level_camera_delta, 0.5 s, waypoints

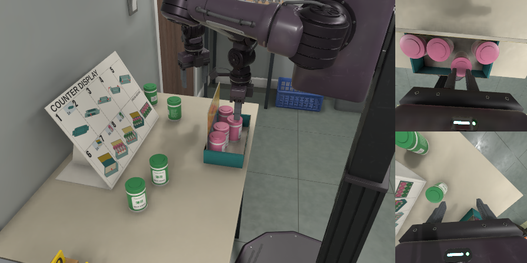R -15 568 1161, 1 100 -1, 88 0 48, 74. L 135 603 983, 0 100 0, 23 0 97, 22. Base. Camera 712, 0 57 82, 100 0 0

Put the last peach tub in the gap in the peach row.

R420521486501546501500 L499508499500500500500 B500500500
